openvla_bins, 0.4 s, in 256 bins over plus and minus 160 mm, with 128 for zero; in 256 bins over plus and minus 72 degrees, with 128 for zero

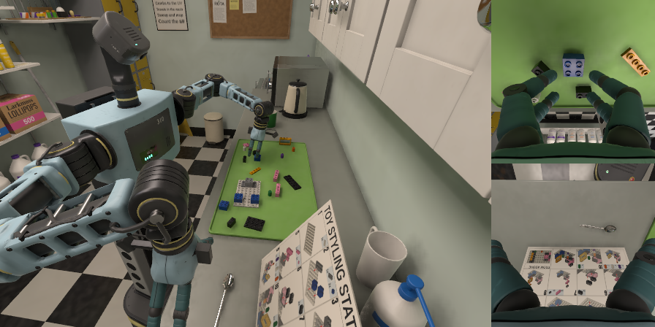R -104 222 415, 0 83 55, 12 -55 83, 112, tips 19 -95 113, 19 94 113, -19 94 113, -19 -94 113. L 41 -59 1149, -17 81 56, -14 55 -83, 43, tips 18 29 131, 19 -30 131, -19 -30 131, -19 29 131. Base. Camera 636, 0 -83 -55

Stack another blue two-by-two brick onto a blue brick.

128 128 128 128 128 128 255 128 128 128 128 128 128 128 128 128 128 128 128 128 136 134 128 128 128 97 128 128 128 128 128 128 128 128 128 128 128 128 128 128 128
